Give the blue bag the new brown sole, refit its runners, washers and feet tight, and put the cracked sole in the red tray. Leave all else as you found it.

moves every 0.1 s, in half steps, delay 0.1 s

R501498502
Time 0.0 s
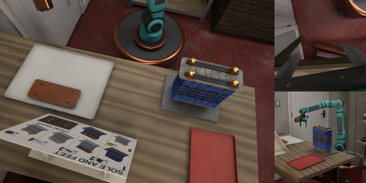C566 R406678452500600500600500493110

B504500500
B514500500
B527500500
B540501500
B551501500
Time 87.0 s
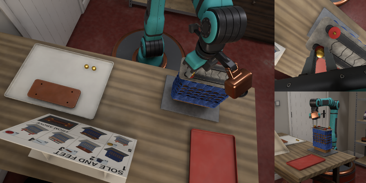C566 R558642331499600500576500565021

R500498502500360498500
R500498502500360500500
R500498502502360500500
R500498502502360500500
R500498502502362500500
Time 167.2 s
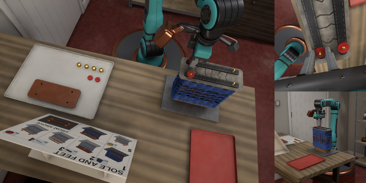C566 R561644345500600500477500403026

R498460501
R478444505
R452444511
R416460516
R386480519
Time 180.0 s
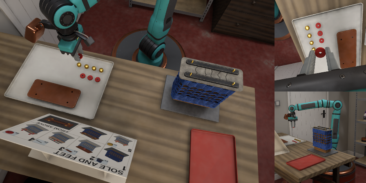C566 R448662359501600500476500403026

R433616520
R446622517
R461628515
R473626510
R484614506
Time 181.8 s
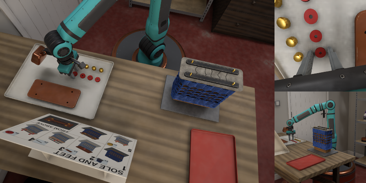C566 R433706363500600500475500403034

R502480500500500500500
R504450499
R511416499
R519388499
R532376496
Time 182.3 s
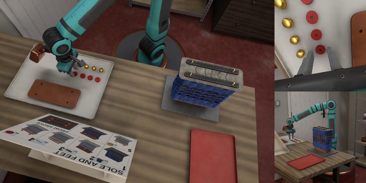C566 R433699363500600500475500403034

R547372493
R562378491
R577384490
R590394488
R601404484
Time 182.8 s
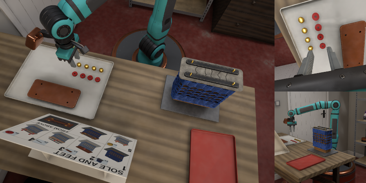C566 R443673361500600500475500403034

R610414482
R616424482
R620432481
R625440480
R627448478500498498500
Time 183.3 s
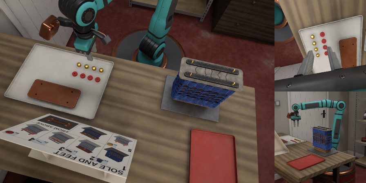C566 R464657358499600500475500403034

R631454479
R631460479
R633464480
R633468478
R635472478
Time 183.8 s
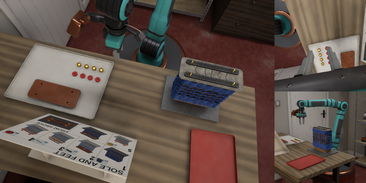C566 R494646353499600500476500403034

R636476477
R637480479
R638482477
R638484477
R638486477
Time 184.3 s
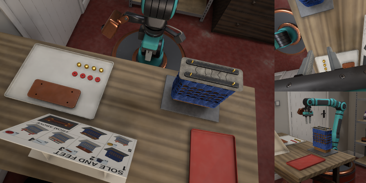C566 R523640349499600500476500403034

R638490477
R638492477
R638494477
R638496477499498498500
R640498478
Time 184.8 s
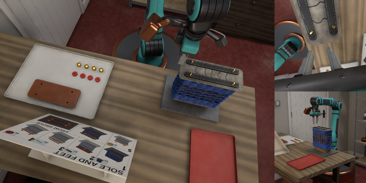C566 R552638344499600500476500403034

R637498479
R635498478
R620502481
R597510483
R566512490
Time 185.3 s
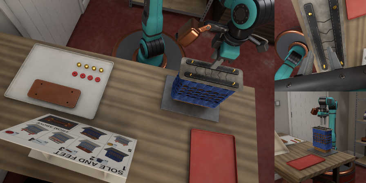C566 R580638340499600500476499403034

R536510495
hold
hold
hold
R500510500
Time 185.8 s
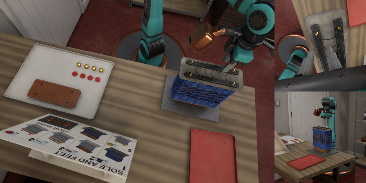C566 R589639338500600500477500403034

R498524500
R498530501
R500528502
R500516502
R500508502
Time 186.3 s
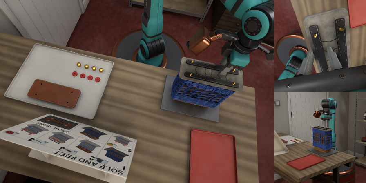C566 R589644338500600500477500403034

hold
hold
hold
R500498502500500500466
hold
hold
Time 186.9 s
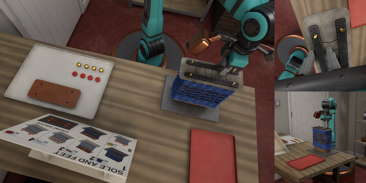C566 R588645338500600500477500403021

hold
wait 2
R500488502
R500478502
R500468502
R495460503
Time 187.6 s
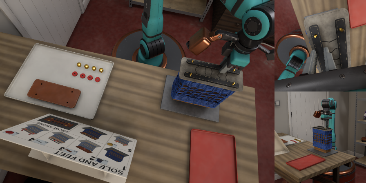C566 R589643338500600500477500403019

R475452508
R449448516
R415460526
R388476534
R373492536
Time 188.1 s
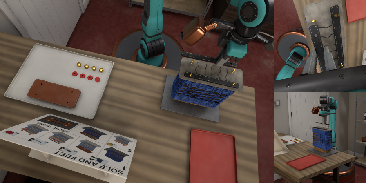C566 R581635340500600500477500403019

R367498539
R365500538
R365500538
R365504538
R365506538
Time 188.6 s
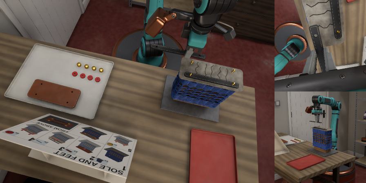C566 R554634347501600500477500403019

R367506539
R367506539
R367508539
R365512538501502502500
R365514538
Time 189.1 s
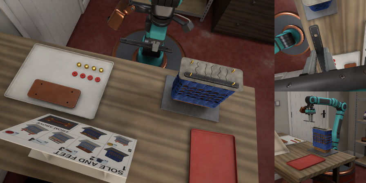C566 R522636355501600500477500403019

R365516536
R365518538
R365520538
R367522539
R367524537
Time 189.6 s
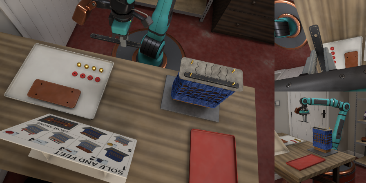C566 R494640362502600500476500403019

R367528537
R367532537
R369536537
R371540538
R371544538
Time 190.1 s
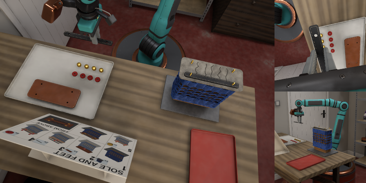C566 R466646369501600500476500403019

R373550536
R376556535
R380564534500502502500
R386572533
R391580532
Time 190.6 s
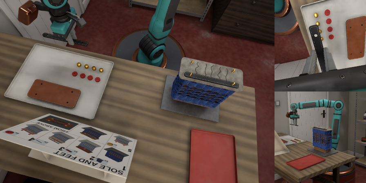C566 R440658376501600500476500403019

R400588528
R409598526501500502500
R422610524
R433618520
R449622514
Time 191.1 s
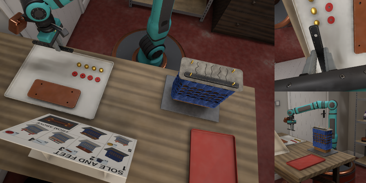C566 R420678381501600500475500403019

R464622512
R480610507
R490592506
R495562503
R500536502
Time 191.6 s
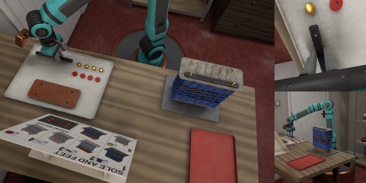C566 R413702383501600500475500403019

R502516500
R502506500
hold
hold
R501498502500500500515
hold
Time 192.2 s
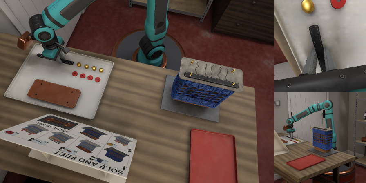C566 R413705383500600500475500403019

hold
hold
R502492500
R504466499
R507434498
R516400496
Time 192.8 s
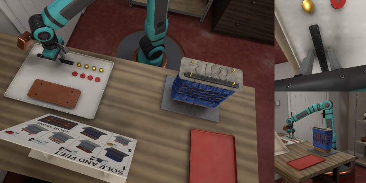C566 R413704383500600500475500403034

R526382494
R542374488
R556378483
R572386477
R583394474
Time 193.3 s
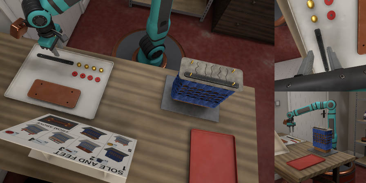C566 R419681380500600500475500403034

R597404469
R603412466
R610424464
R615432461
R619440460
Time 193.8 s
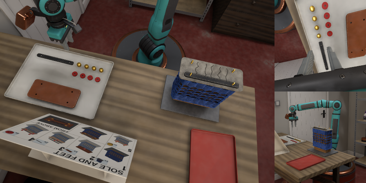C566 R436663375499600500475500403034

R621444460
R624452459
R626456458499498498500
R626462458
R628466458
